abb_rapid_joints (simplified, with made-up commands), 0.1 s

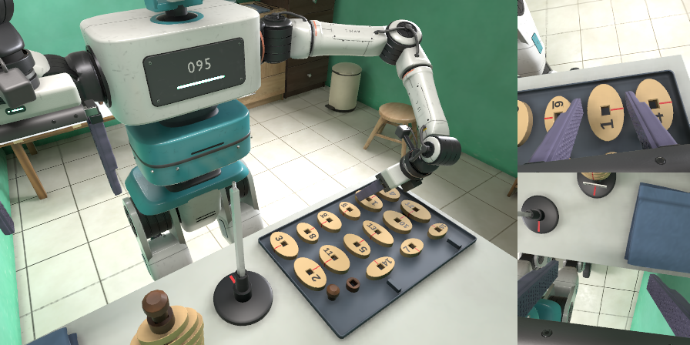R joints -8 120 37 125 -50 92 -132, 300 -290 357, 0 0 -100, 0 -100 0, 128. L joints 86 63 -116 91 -77 91 -155, 298 398 46, -56 0 -83, 0 100 0, 62. Torso joints 364. Base. Camera 750 -251 672, -68 42 -60, 54 84 -2
T_ROB_R: MoveAbsJ [-8.3,119.9,37.3,125.3,-50.4,92.4,-131.6], v10, fine, tool0;
T_ROB_R: g_MoveTo 128.0;
T_ROB_L: MoveAbsJ [85.9,63.0,-115.8,91.3,-76.8,91.1,-154.8], v10, fine, tool0;
T_ROB_L: g_MoveTo 62.1;
Set_torso [363.8];
Set_base [0.0,0.0,0.0];

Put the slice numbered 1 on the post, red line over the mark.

T_ROB_R: MoveAbsJ [-8.4,120.0,37.3,125.2,-50.4,92.4,-131.6], v10, fine, tool0;
T_ROB_L: MoveAbsJ [85.1,62.4,-115.9,90.4,-76.8,90.4,-155.1], v40, fine, tool0;
Set_base [-0.1,0.0,0.0];
